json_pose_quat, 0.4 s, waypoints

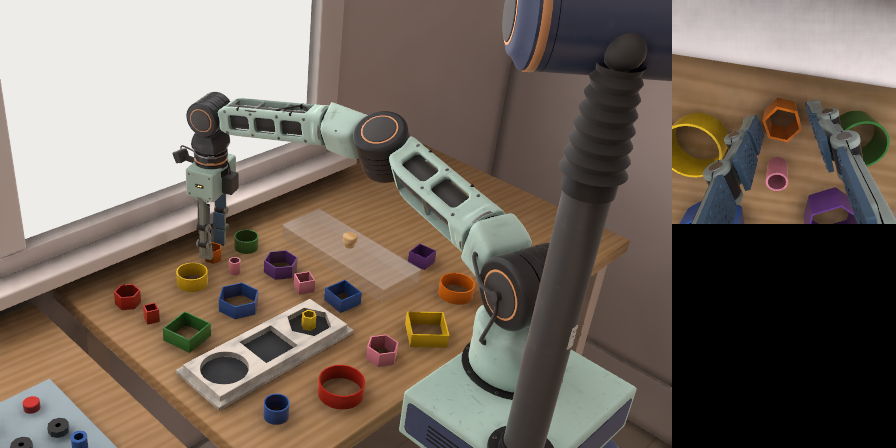R 714 31 40, 0 -1 -100, 41 -91 1, 46. Base. Camera -429 892 970, 58 -62 -52, -70 -71 7
{"arm": {"position": [0.714, 0.031, 0.040], "rotation": [0.004, 0.977, 0.211, 0.000], "gripper": 0.046}, "base": [0.000, 0.000, 0.000]}

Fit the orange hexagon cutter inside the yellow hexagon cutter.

{"arm": {"position": [0.714, 0.032, 0.039], "gripper": 0.028}}
